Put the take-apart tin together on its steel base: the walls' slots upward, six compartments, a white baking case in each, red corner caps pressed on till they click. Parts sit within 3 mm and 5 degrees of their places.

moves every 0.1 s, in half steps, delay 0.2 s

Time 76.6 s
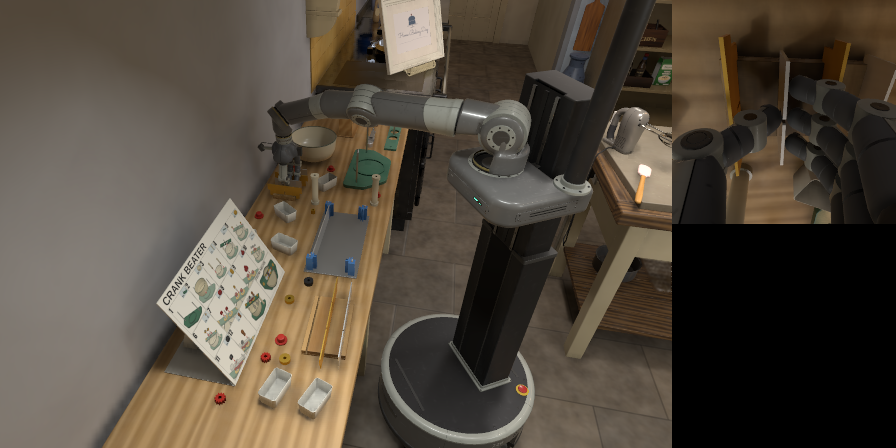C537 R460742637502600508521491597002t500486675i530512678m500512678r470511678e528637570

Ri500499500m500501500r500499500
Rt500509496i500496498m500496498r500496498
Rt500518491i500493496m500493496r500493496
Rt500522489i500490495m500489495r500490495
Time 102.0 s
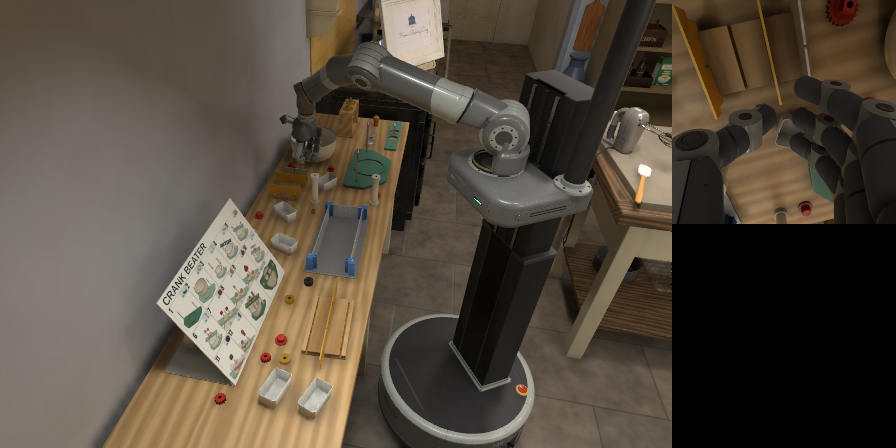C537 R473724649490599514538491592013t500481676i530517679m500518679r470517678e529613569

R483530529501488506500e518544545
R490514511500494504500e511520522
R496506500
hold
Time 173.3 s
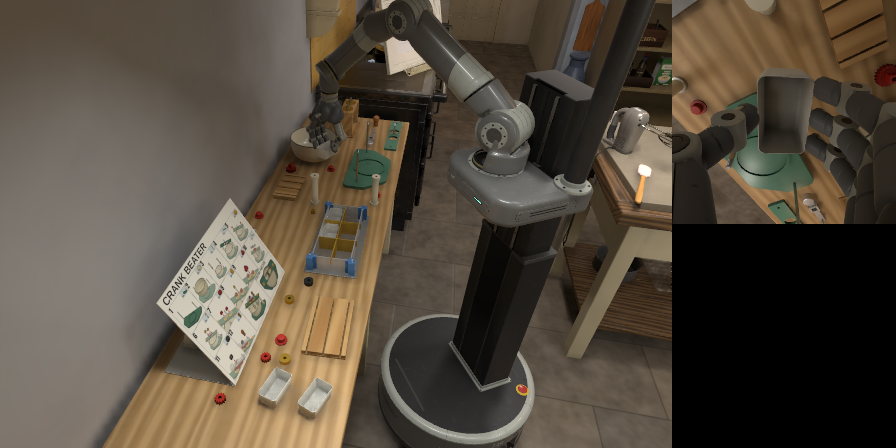C537 R500703636497600502422497562044t500466676i530533678m500533678r470533678e555574577

R546500376499470498500
R546500376499468498500
R545500379499468498500
R544502377499468498500
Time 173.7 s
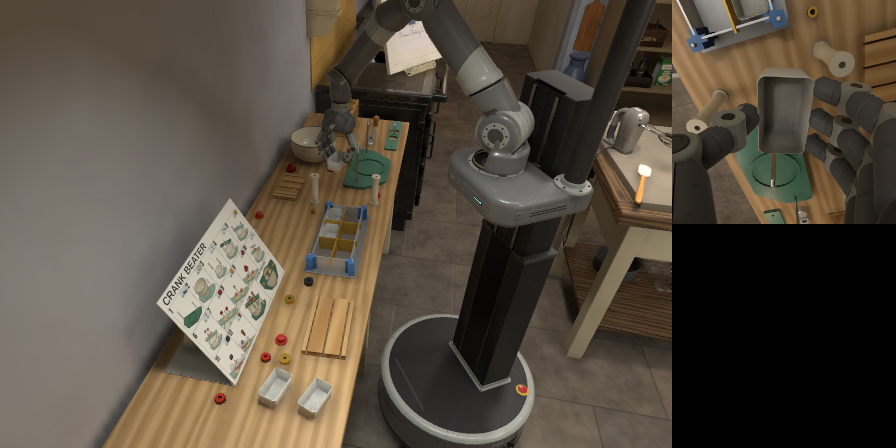C537 R510702609497600502409497542044t500466676i530533678m500533678r470533678e562559565

R543506382499472498500
R533530405497478499500
R524558432497484499500
R512588467499490498500
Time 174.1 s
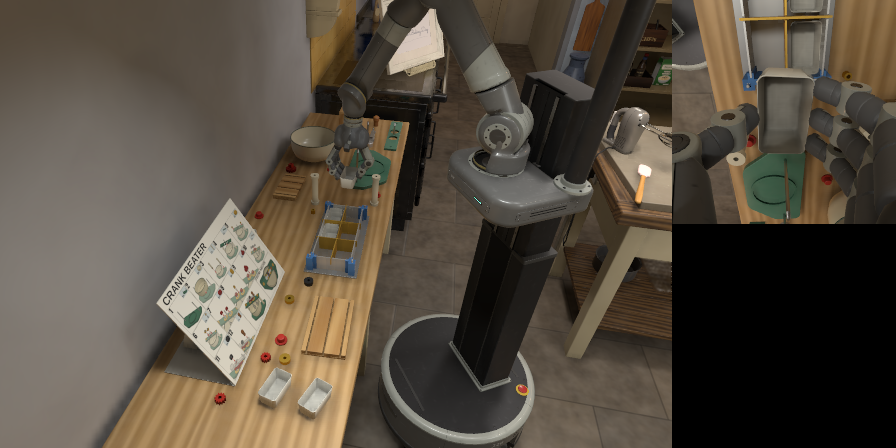C537 R519705584497600501402496522044t500466676i530533678m500533678r470533678e566553556

R503602489
R499580498
R500548500
R502522499
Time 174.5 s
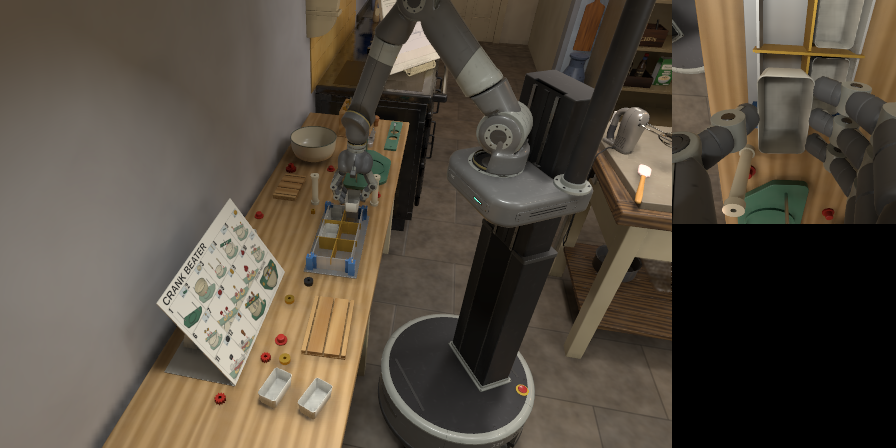C537 R520724579498600501402498517044t500466676i530533678m500533678r470533678e555563561

R500508500
R498502501
hold
R501500502
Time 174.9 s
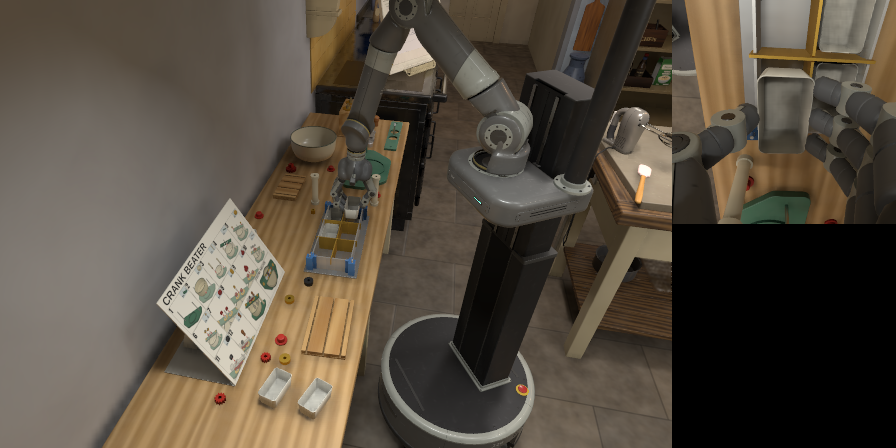C537 R520728579497600501402497517044t500466676i530533678m500533678r470533678e553566562

hold
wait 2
R501514497499500503500
R502530496499500505500
R502538499
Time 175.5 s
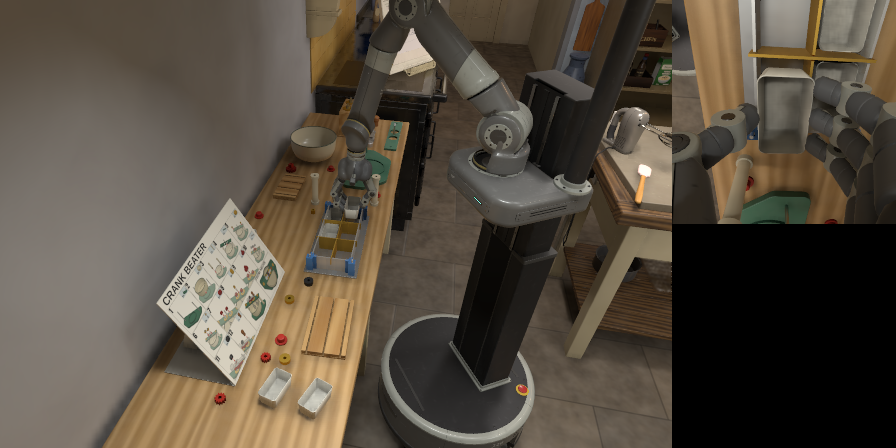C537 R520728580497600501402497517044t500466676i530533678m500533678r470533678e552567563

R500534500t500506499i500496499m500497500r500496499
R502520499t500502500i500499500m500499500r500499500
R502506499t500499500i500501500m500501500r500501500
Rt500498500i500502500m500502500r500502500
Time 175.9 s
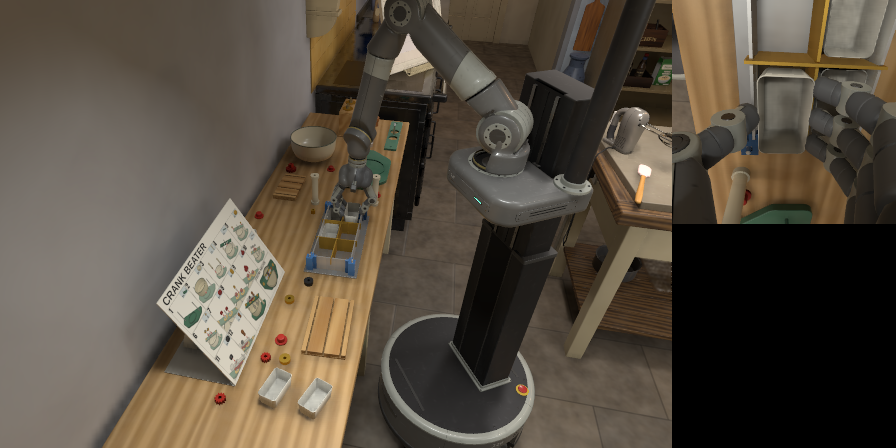C537 R521735579495600500402495517044t500465676i530533678m500533678r470533678e549572567

Rt500497500i500504500m500504500r500504500
hold
Rt500498500
Rt500498500
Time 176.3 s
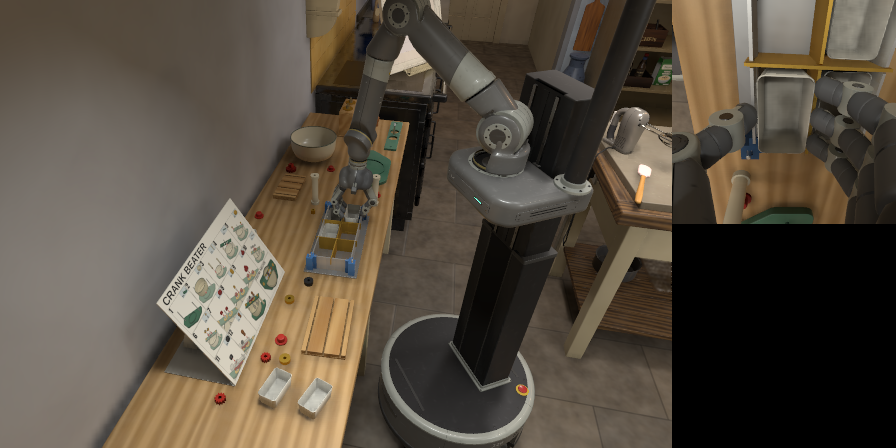C537 R521736579495600500402495517049t500463676i530536678m500536678r470535678e549572567

hold
hold
R500486500t500496500i500503500m500503500r500504500
R500472500
R500468500i500503500m500503500r500503500
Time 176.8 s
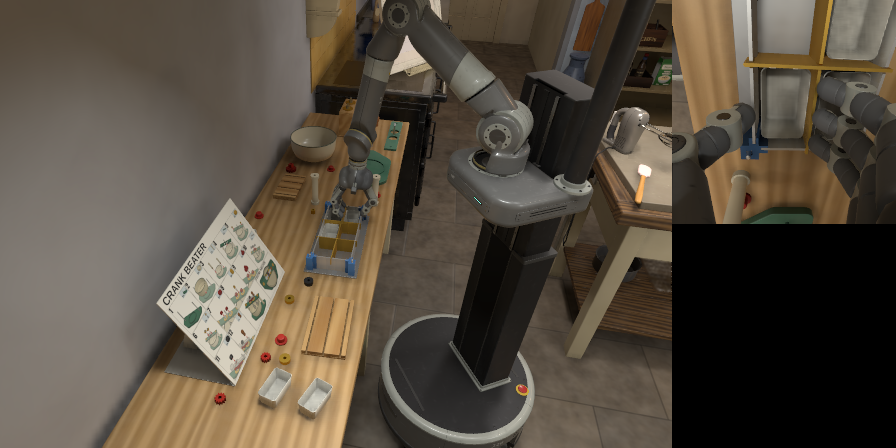C537 R521735579495600500402495517053t500461676i530537678m500537678r470537678e550571567

R500470500
R500482500
hold
hold
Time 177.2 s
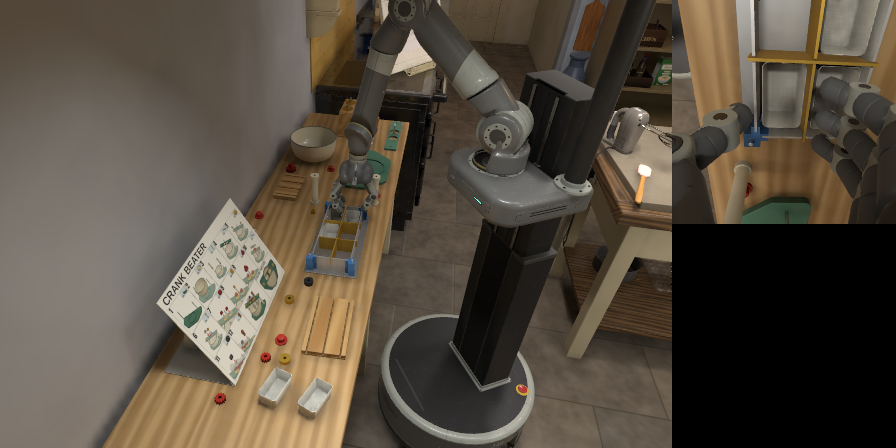C537 R521729579495600500402495517059t500458676i530540678m500540678r470540678e553566565

hold
R497510499t500508500i500492500m500492500r500492500
R496518500500502500500t500512500i500488500m500488500r500488500
R496522500t500512500i500488500m500488500r500488500
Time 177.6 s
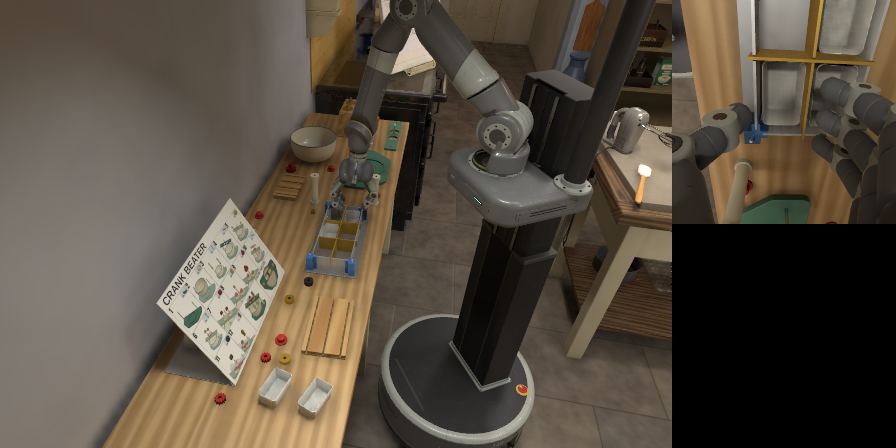C537 R521729579495600500402495517057t500458676i530539678m500539678r470539678e553567565

R496520500503500501500t500512500i500488500m500488500r500488500
R498512501503500501500t500512500i500488500m500488500r500488500
Rt500512500i500488500m500488500r500488500
Rt500512500i500489500m500489500r500489500
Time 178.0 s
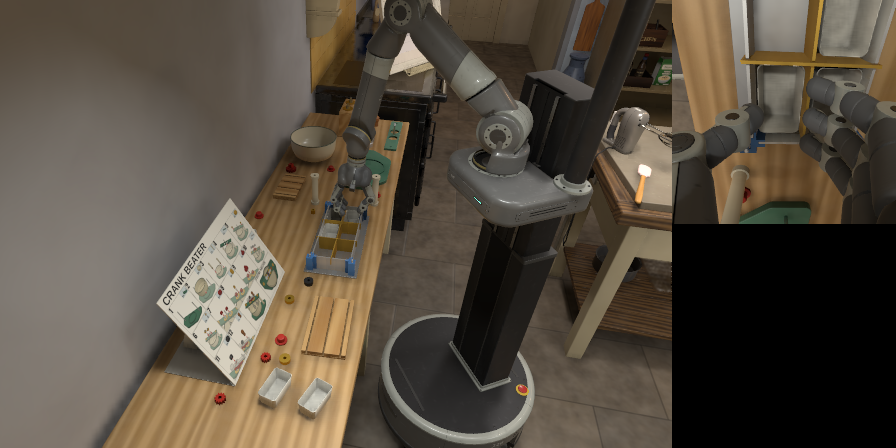C537 R520734579495600501402495518028t500472676i530524678m500524678r470524678e550570565

Rt500505498i500497499m500497499r500497499
Rt500503500i500497500m500497500r500497500
Rt500505500i500495500m500495500r500495500
Rt500503501i500496501m500496501r500496501
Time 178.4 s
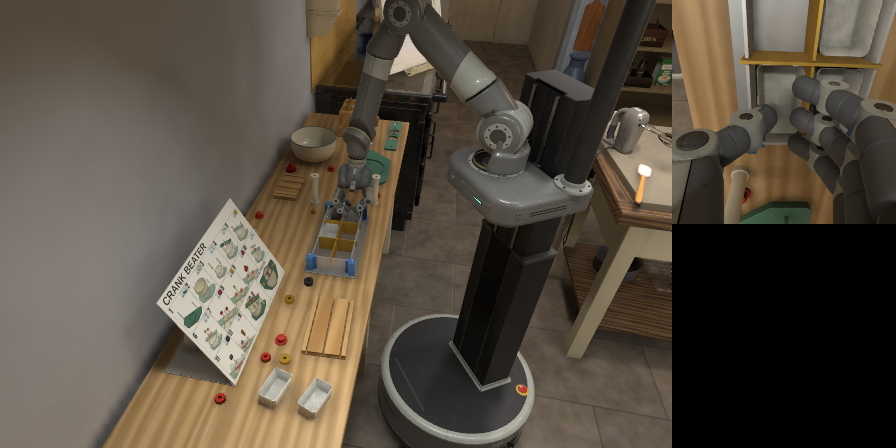C537 R520734579495600501402495518011t500482675i530516678m500516678r470516678e550570565

Rt500504500i500495500m500495500r500495500
Rt500505500i500495500m500494500r500494500
Rt500505500i500495500
Ri500496500
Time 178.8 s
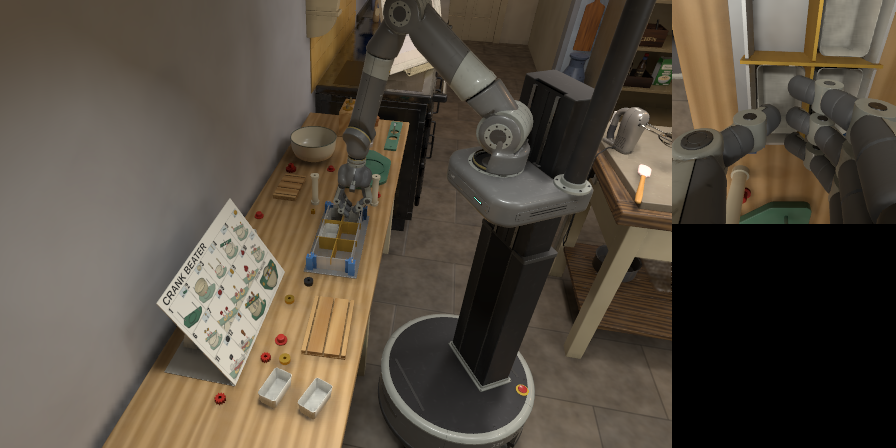C537 R520734579495600501402495518001t500486676i530511678m500510678r470510678e550570565

Rt500504499i500497499m500497499r500497499
Rt500507497i500496498m500494498r500496498
Rt500503498i500498499m500496498r500498499
R500502500t500503499
R500514500
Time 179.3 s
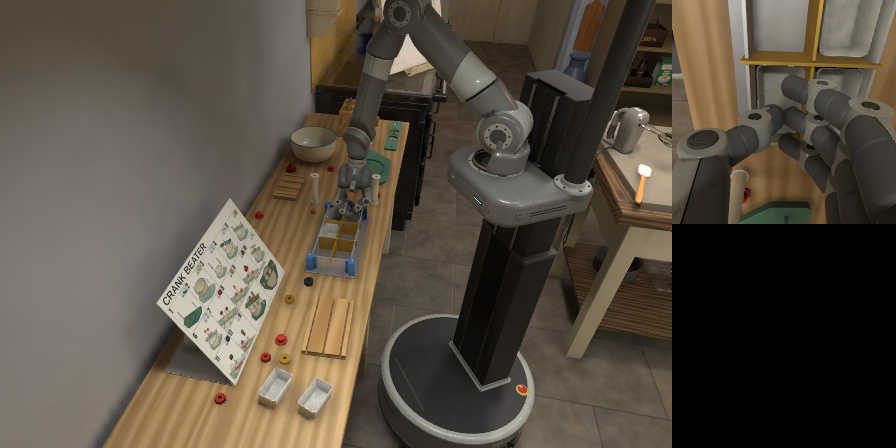C537 R520734579495600501402495518000t500489675i530505677m500509679r470505677e550570565

R500524500
R500526500
R500524500m500496499
R502516499t500502499m500497499
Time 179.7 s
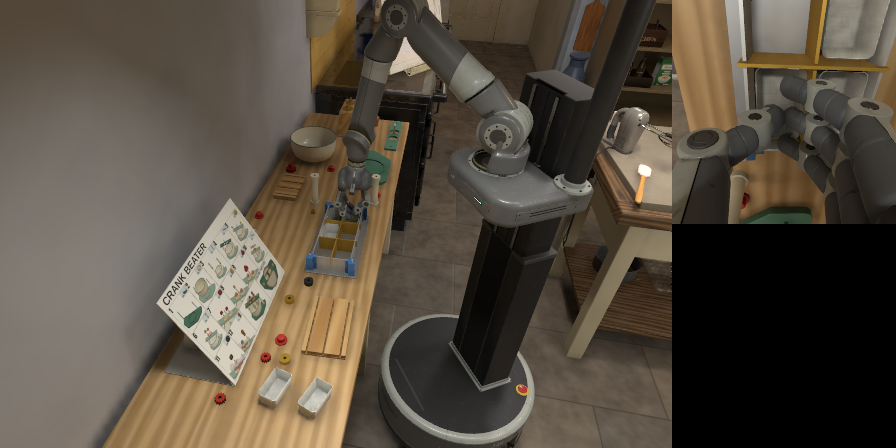C537 R520738579495600501402495518000t500489676i530505677m500509679r470505677e547574566

R503510501
hold
R500502504
R499492503t500502499
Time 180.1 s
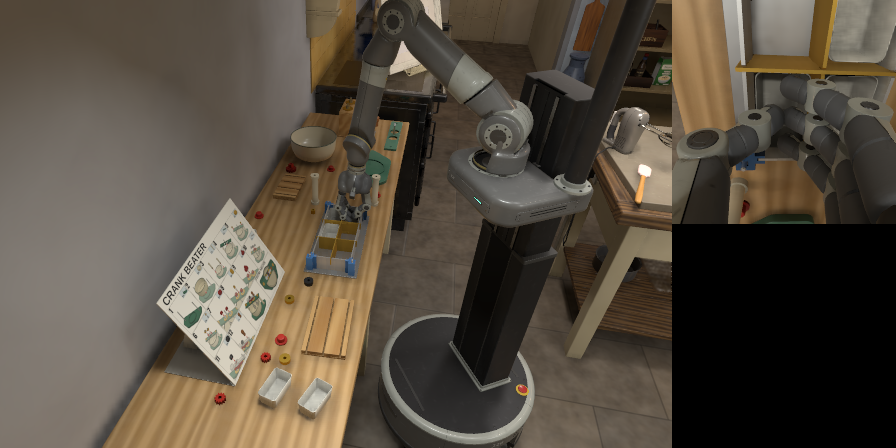C537 R520740579495600501402495518000t500489676i530505677m500508679r470505677e546575567

R500480500m500498499
R500466500t500496500i500506501m500503500r500506501
R502458499t500487500i500515501m500510499r500515501
R500462500t500483500i500520501m500517500r500520501
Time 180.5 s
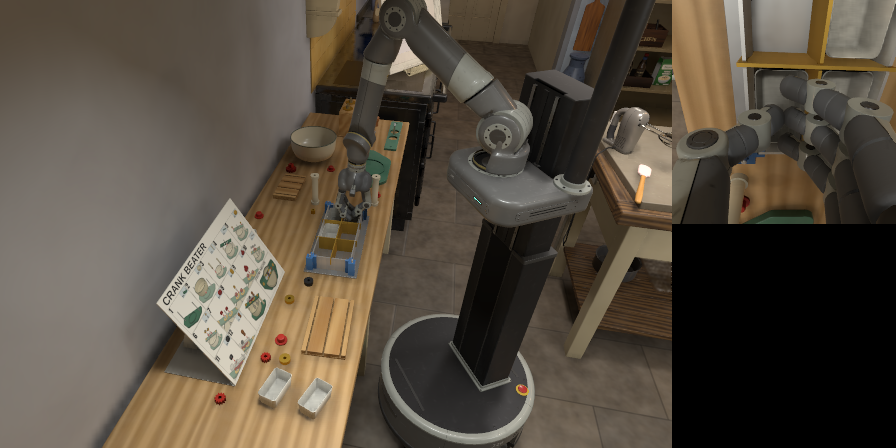C537 R520736580495600501402494518000t500488676i530506677m500509679r470506677e549572566

R500472500t500484500m500517500
R500486500i500511500r500511500
Rt500495500m500505500
R500500500
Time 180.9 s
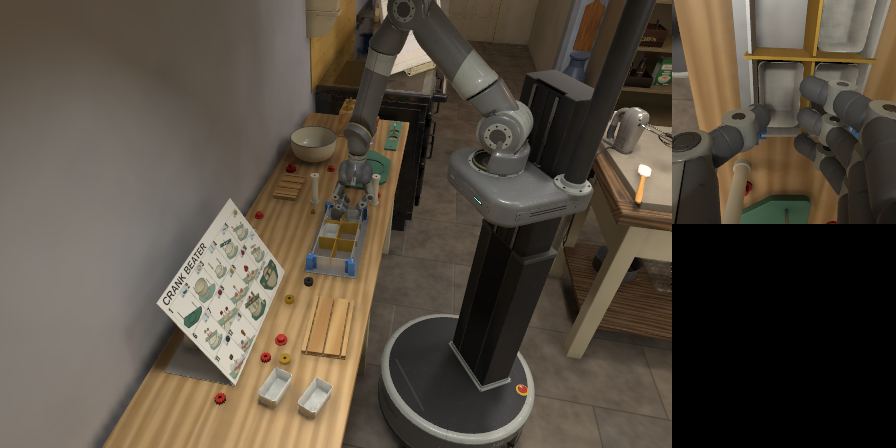C537 R520730580495600501402494518031t500472676i530525678m500526679r470525678e552567564

hold
R499500498500502500500t500496500i500504500m500504500r500504500
R485500495500514500500t500488500i500512500m500512500r500512500
R468502489500528500500t500487500i500513500m500513500r500513500
R442504482500550500500t500490500
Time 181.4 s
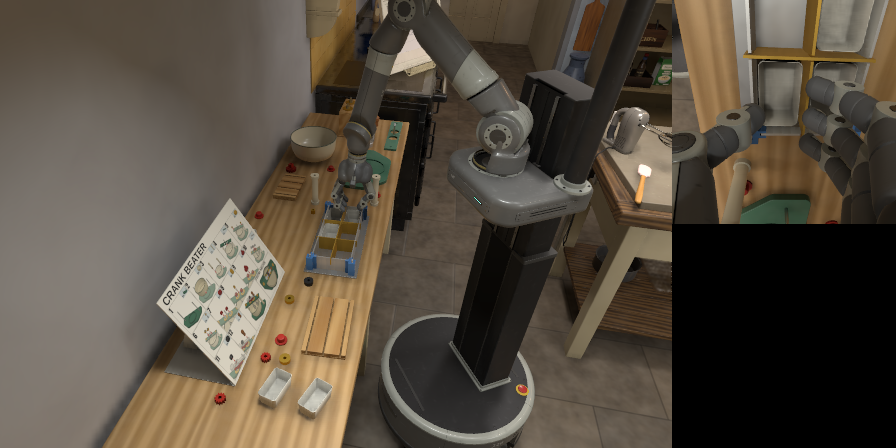C537 R520730580495600501402495520037t500469676i530529678m500529679r470529678e551567563

R422504475500570500500
R412502472499578498500
R411504470499580498500e451532424
R412504472500580500500
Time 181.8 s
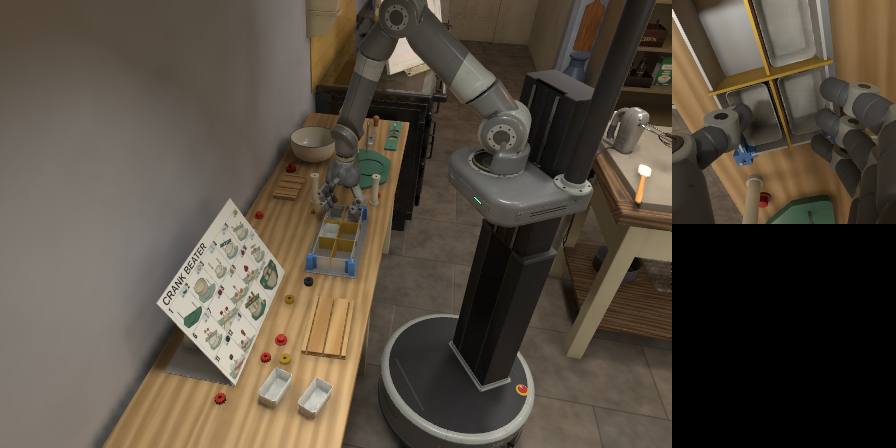C537 R506730575496600503420495559059t500458676i530540678m500540679r470540678e541572550

R413504473500580500500
R411504470501578502500
R410504471501580502500
R411504473500580500500
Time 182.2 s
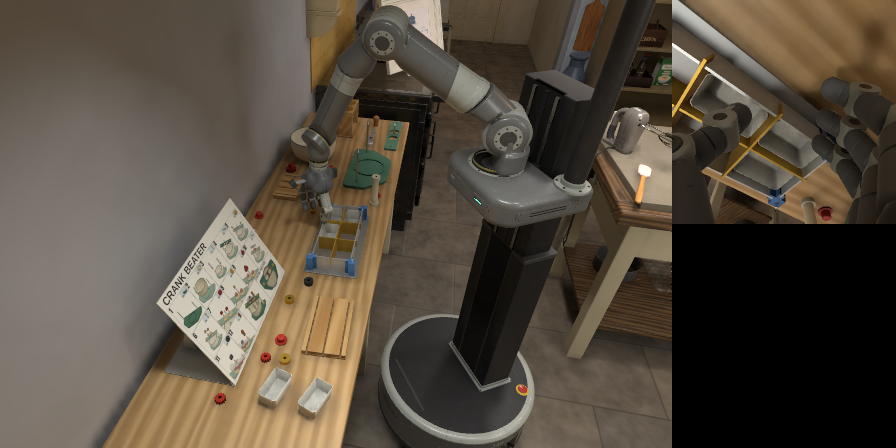C537 R486731569499600503469497595060t500458676i530541678m500541679r470541678e531582533

R413504473500580500500
R412506472501580502500
R411506473499580503500
R412504474499578503500
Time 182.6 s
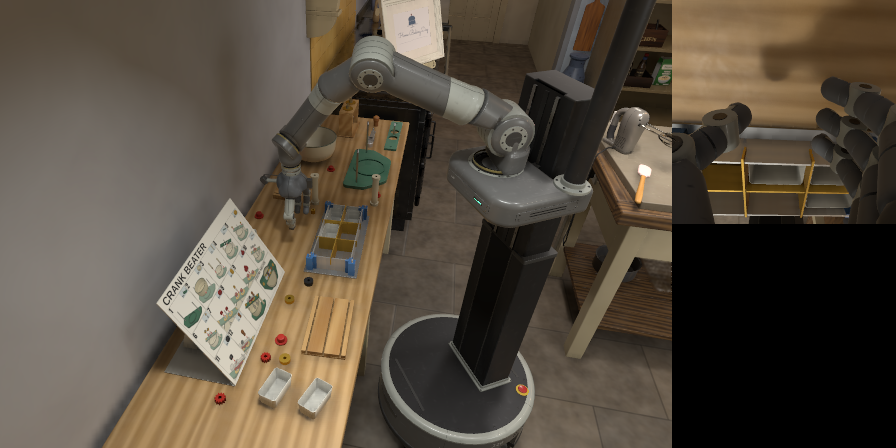C537 R467732563502600503531496595060t500458676i530541678m500541679r470541678e524597519

R412504474499578503500
R413504473501578502500
R419504475499576503500
R436504480499558503500
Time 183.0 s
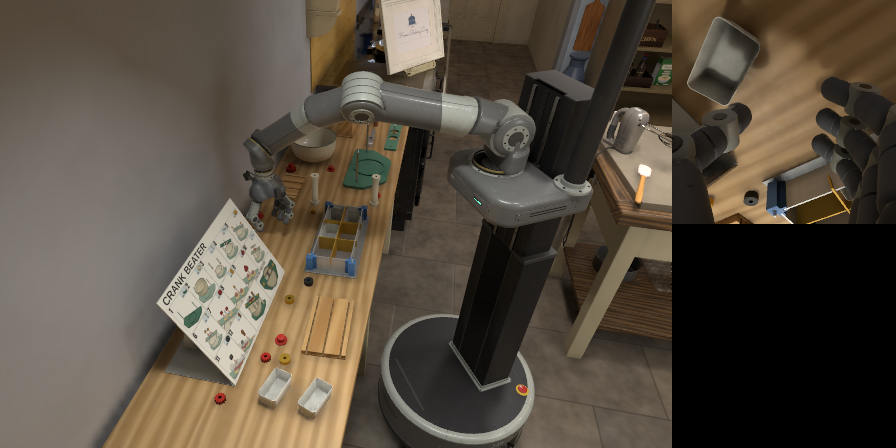C537 R447733557503600502580497560060t500458676i530541678m500541679r470541678e519616515

R459502490499538503500
R479500496499520503500
R492500502
hold
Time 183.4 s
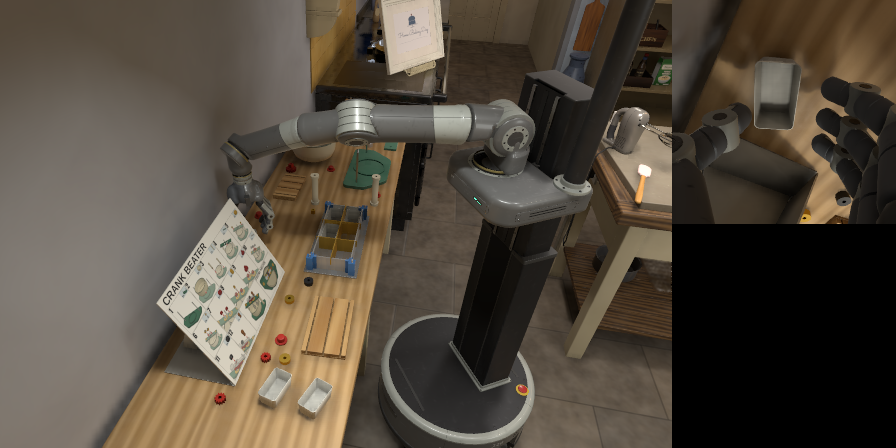C537 R435734553503600501597497525060t500458676i530541678m500541679r470541678e517627519

hold
R502508499
R501520497
R501534497500498500500
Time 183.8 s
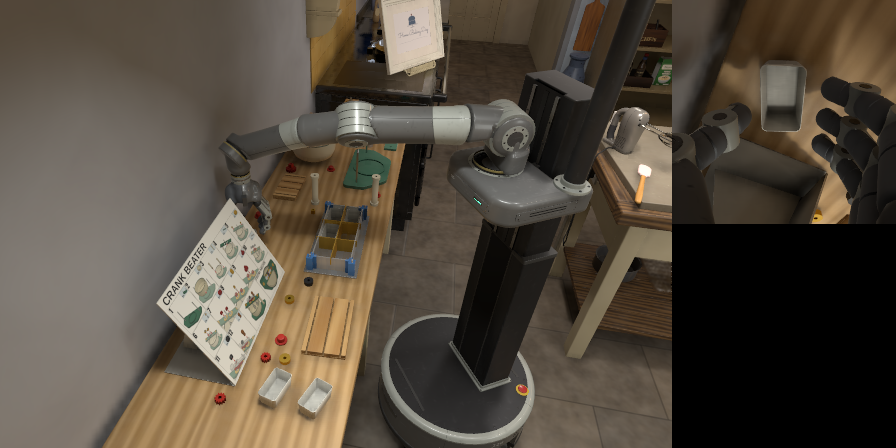C537 R434734553502600500597498524060t500458676i530541678m500541679r470541678e517627519

R500540500
R500536500
R500524500
R500512500
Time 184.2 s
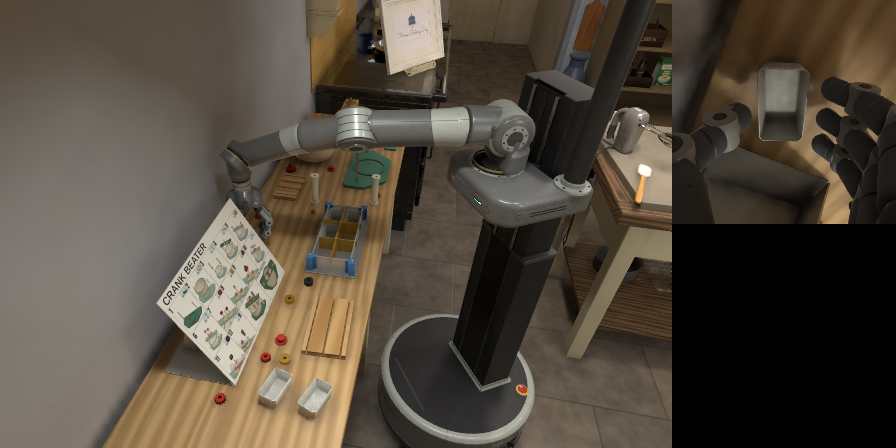C537 R434742553503600500597497525060t500458676i530541678m500541679r470541678e517633521

hold
hold
Rt500504500i500496500m500495500r500496500
Rt500505500i500490500m500494500r500495500
Rt500505500i500495500r500495500
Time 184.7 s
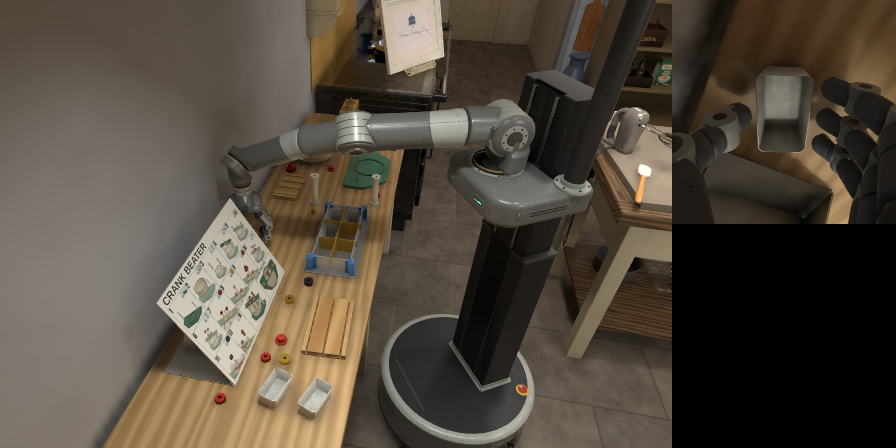C537 R434744553502600500597498525059t500458676i530540678m500540679r470540678e517634521

Rt500505500i500495500m500494500r500495500
Rt500505500i500496500m500494500r500495500
Rt500502500i500499500m500499500r500499500
Rt500504499i500498499m500498499r500499499
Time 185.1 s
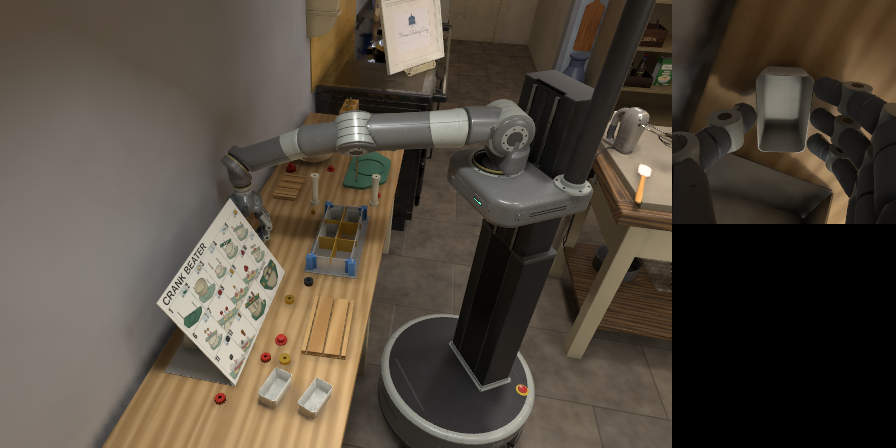C537 R434744553502600500597498525048t500463676i530534678m500534679r470535678e517634521

Rt500507498i500497499m500497498r500498499
Rt500509498i500495499m500495499r500496499
Rm500495499
Rt500508498i500495499r500496499
Rt500508498m500494499r500495499
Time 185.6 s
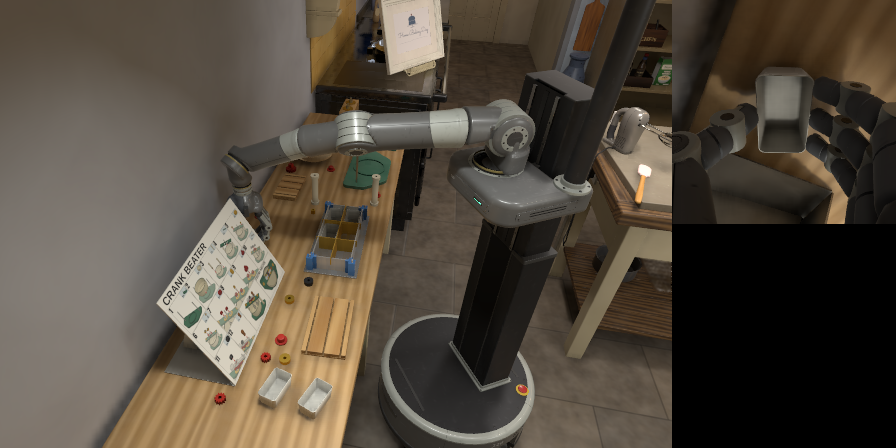C537 R434744553502600500597498525044t500465676i530532678m500532678r470533677e517634521

hold
R500498500
R500484500
R502464499
R504434500
R514414501500502500500
R540426501500506500500
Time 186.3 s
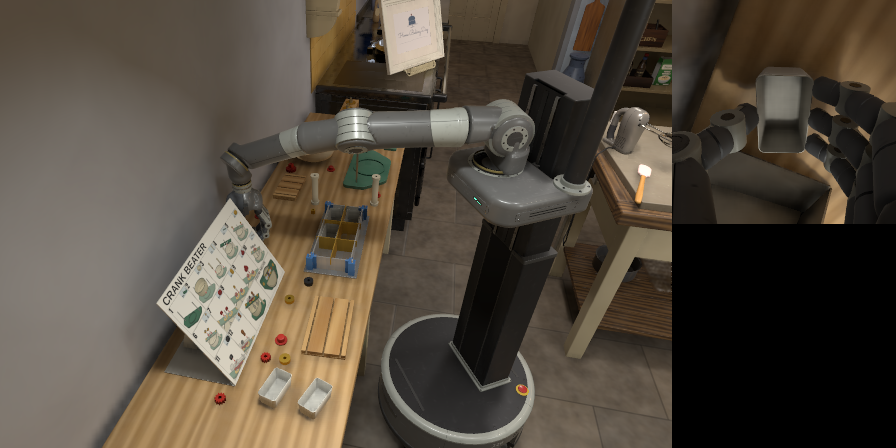C537 R435738553502600500597498525044t500465676i530532678m500532678r470533677e517627519

R568454503502510499500
R589478504501514497500
R604492505501516497500
R614500506499516498500
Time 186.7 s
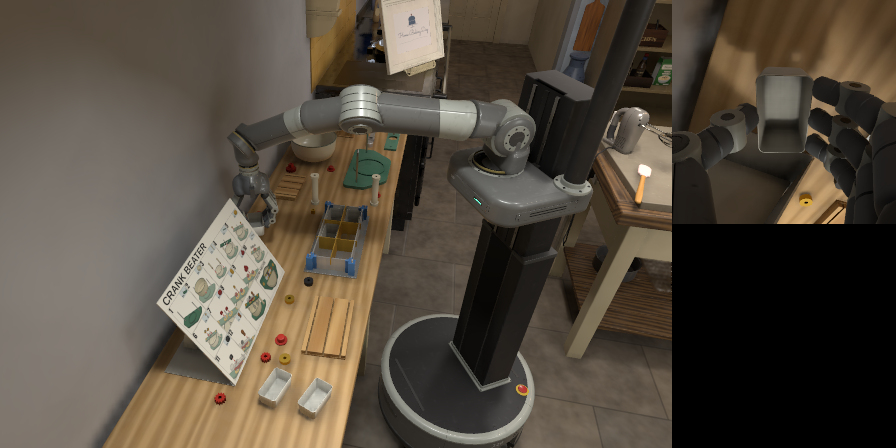C537 R445725553501600501598499520043t500465676i530532678m500532678r470533677e522608509

R622500505499518498500
R627500505501520497500
R627500505501520497500
R626500507501520497500
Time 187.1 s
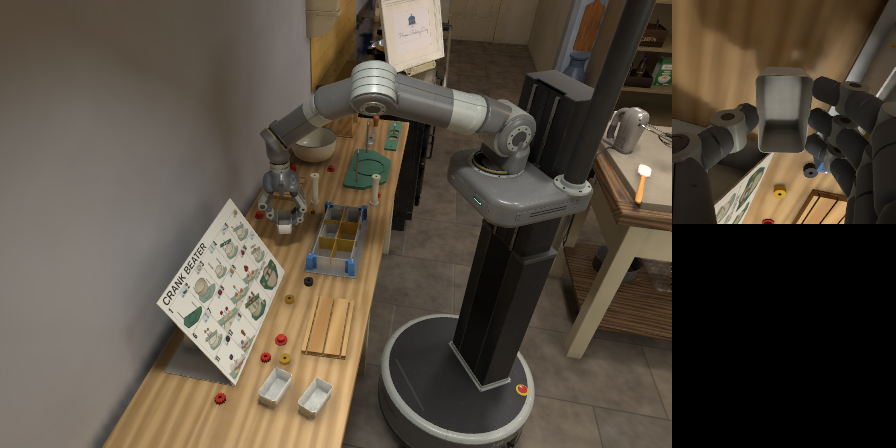C537 R471724554501600500600499506043t500465676i530532678m500532678r470533677e529592502

R626500507501520497500
R622502508501518497500
R615504505499518498500
R592510505499514498500
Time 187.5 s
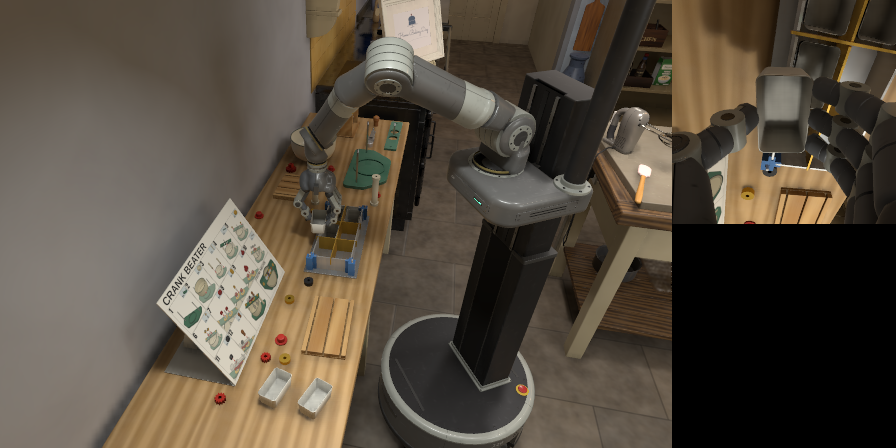C537 R499724556502600500600498491043t500465676i530532678m500532678r470533677e536581501

R556516503501508497500
R524516502501504497500
R507510500
hold
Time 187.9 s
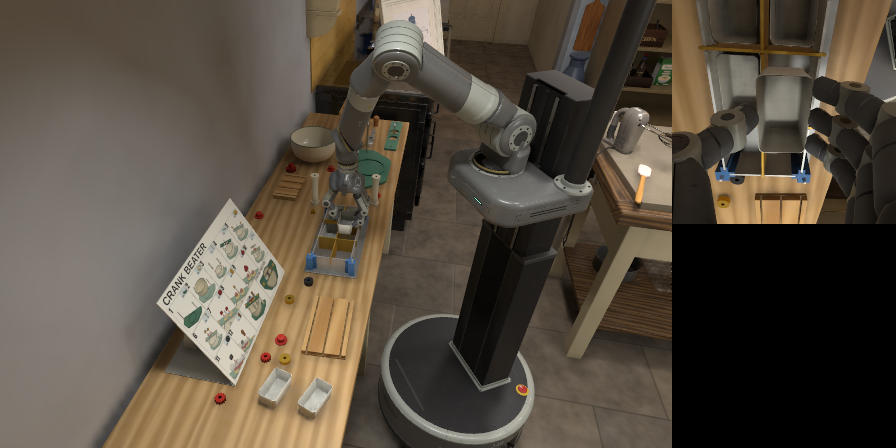C537 R515726556502600499598498482043t500465676i530532678m500532678r470533677e537577503

hold
hold
R500516500
R500530500502500499500
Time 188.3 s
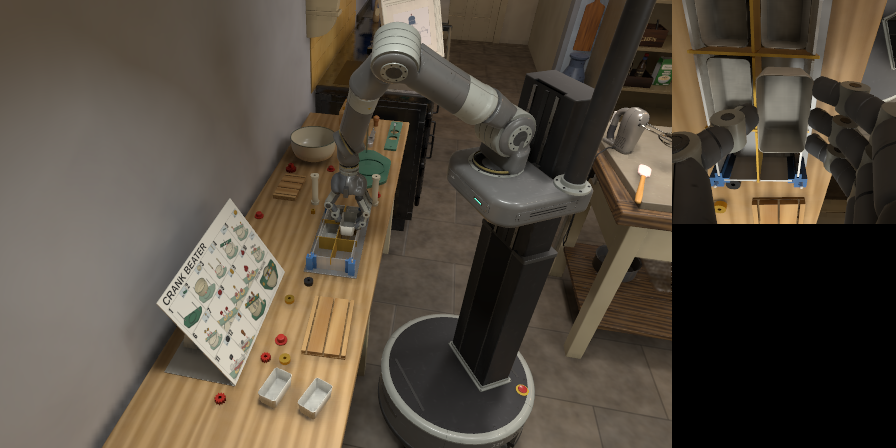C537 R516728556502600499598498482043t500465676i530532678m500532678r470533677e537578504

R499536498
R501534497t500506499i500496500m500496500r500497500
R500520500t500502500i500499500m500499500r500499500
Rt500499500i500501500m500501500r500501500
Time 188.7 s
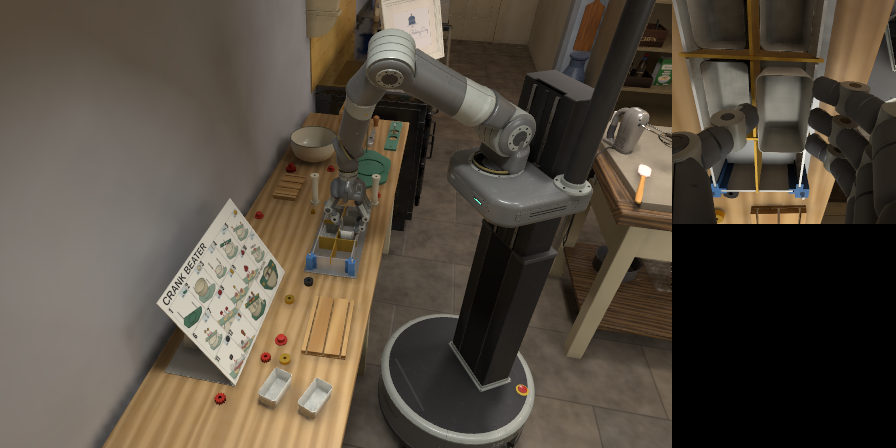C537 R516734556503600500598497482043t500465676i530532678m500532678r470533677e533584504

R500500500t500498500i500502500m500502500r500502500
Rt500497500i500504500m500503500r500503500
Rt500497500m500503500r500503500
hold
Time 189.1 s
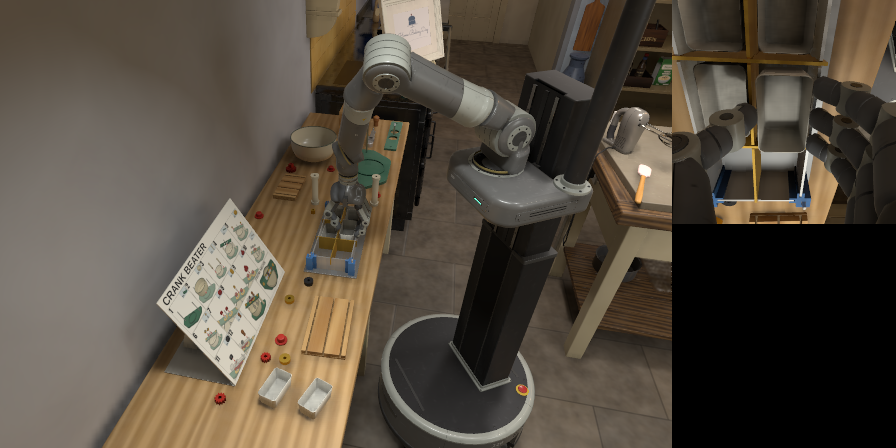C537 R517736556503600500598497482047t500463676i530534678m500534678r470534678e532584505

Ri500502500m500502500
hold
hold
R500486500t500496500i500504500m500504500r500504500
R500472500
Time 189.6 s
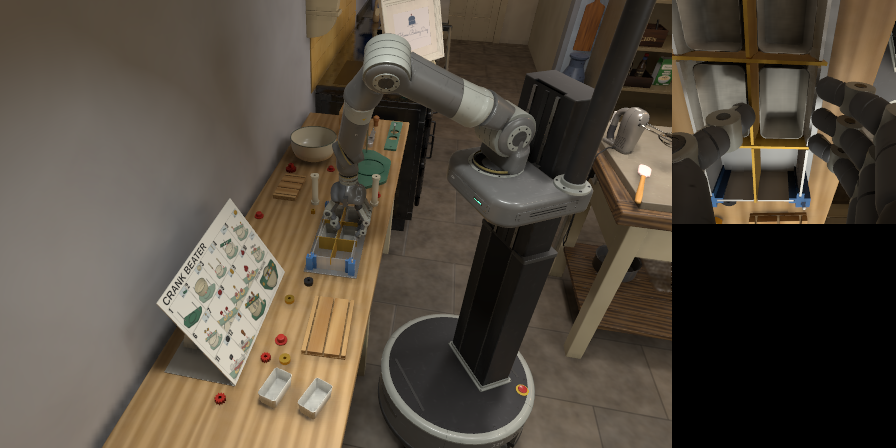C537 R517736556503600500598497482052t500461676i530537678m500537679r470537678e532584505

R500468500t500497500
R503472501
R500482500
hold
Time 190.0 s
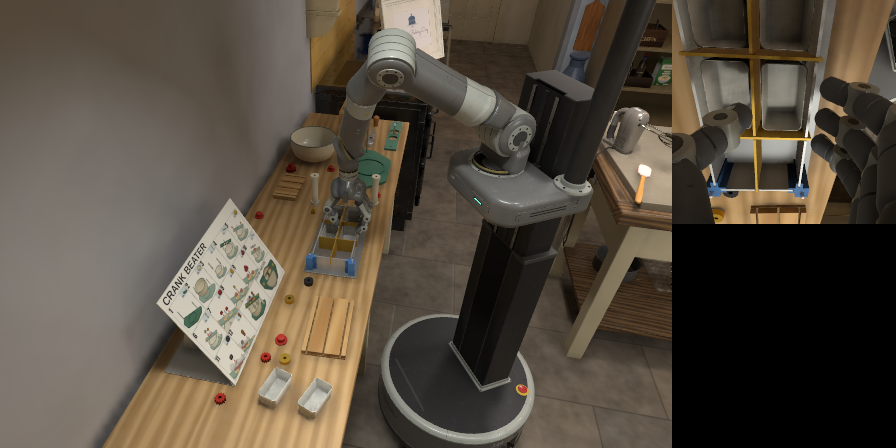C537 R516730556503600500598497482059t500458676i530540678m500540678r470540678e536580503

hold
hold
hold
R495500484500492500500
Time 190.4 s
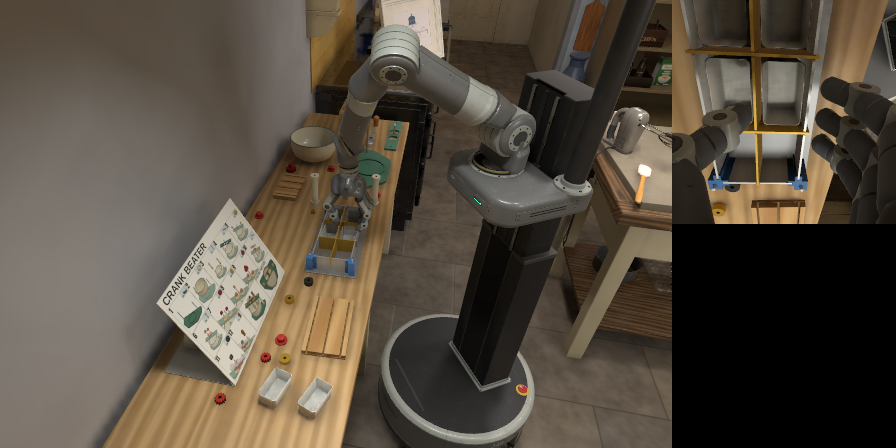C537 R516729556503600500598497482059t500458676i530540678m500540678r470540678e536579503

R488500461500480500500
R478502429501460502500
R467504400501442502500
R462504385500434500500
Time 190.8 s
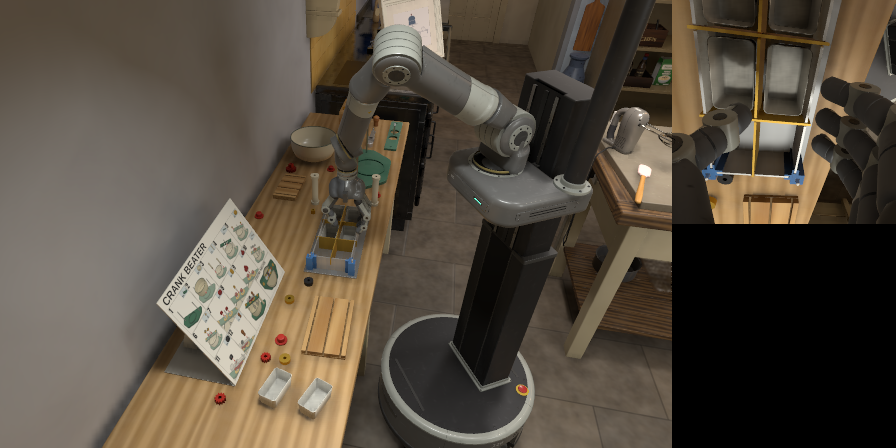C537 R514729548502600501600498498059t500458676i530540678m500540678r470540678e538578499

R460504377500430500500
R459504375500430500500
R460504377500430500500
R460506377500430500500
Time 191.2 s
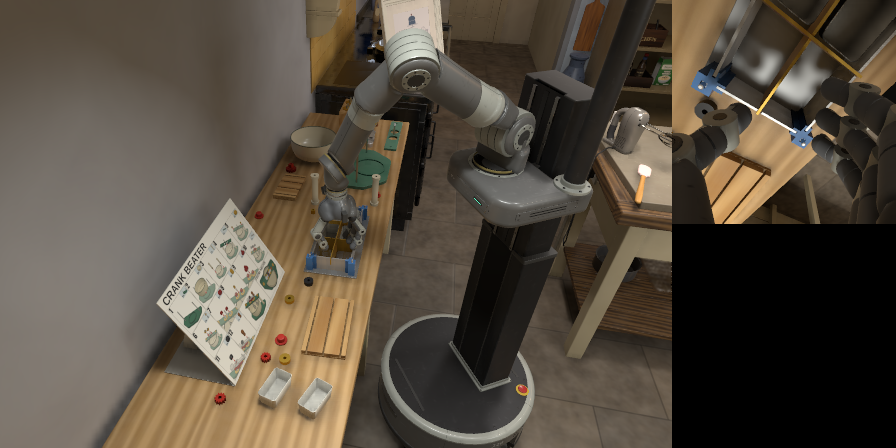C537 R505730521502600502587497549059t500458676i530540678m500540678r470540678e545578485

R460506377500428500500
R459504375497428499500
R459502375497430499500
R460504377498430501500
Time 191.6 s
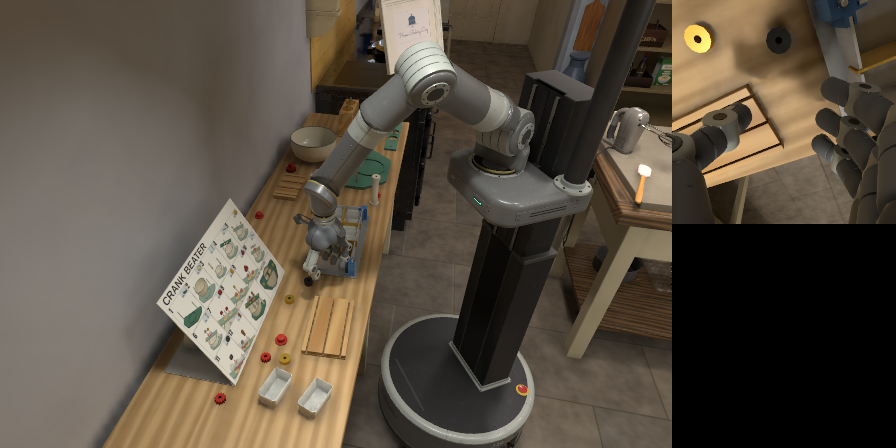C537 R496731493501600503548497588059t500458676i530540678m500540678r470540678e549581475

R459504375498430501500
R460504377500430500500
R460504377500430500500
R460506377498430501500
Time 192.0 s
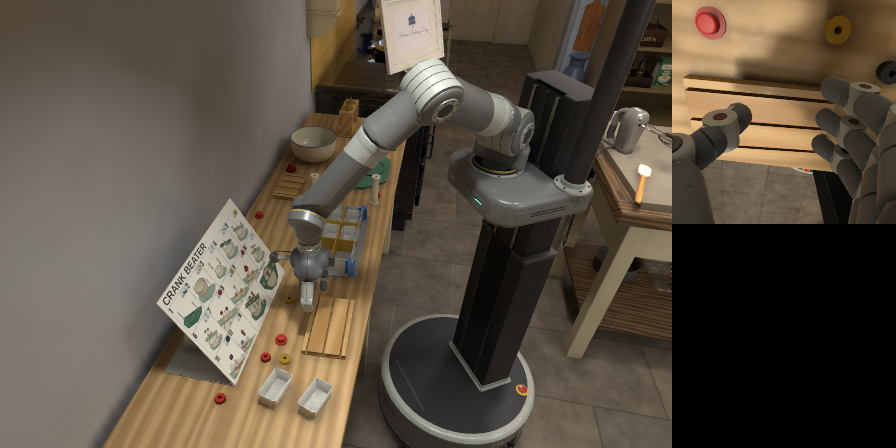C537 R487732466500600503495497600059t500458676i530540678m500540678r470540678e551588467

R458504378498430501500
R458504378498430501500
R459504380498430501500
R463504389498436501500
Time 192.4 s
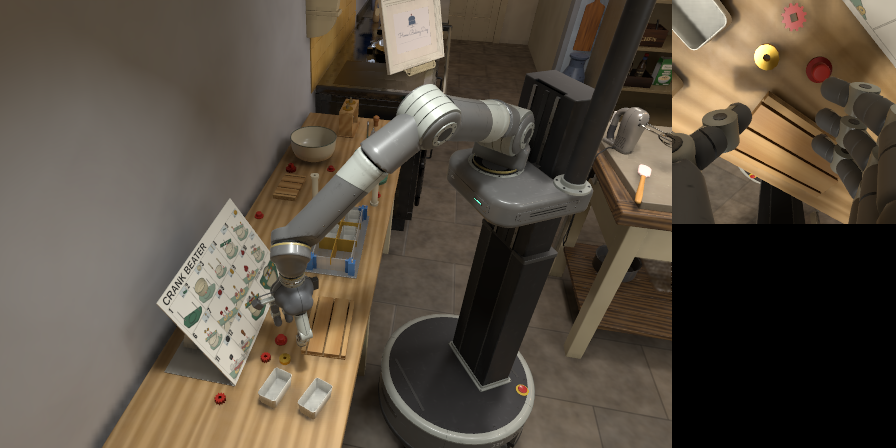C537 R477733438499600503443497582059t500458676i530540678m500540678r470540678e549600462

R466504399498442501500
R472504423498456501500
R480502449498470501500
R491500473497486499500
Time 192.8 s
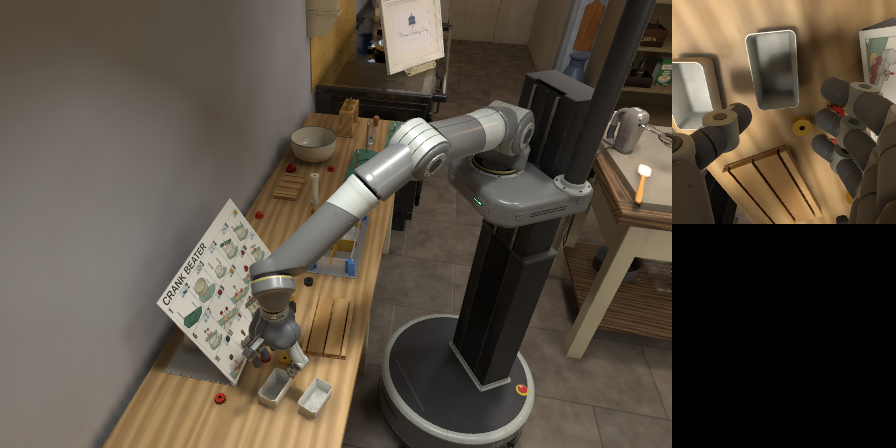C537 R470734417498600503414497551059t500458676i530540678m500540678r470540678e545616460

R498498492497496499500
hold
hold
R500510500
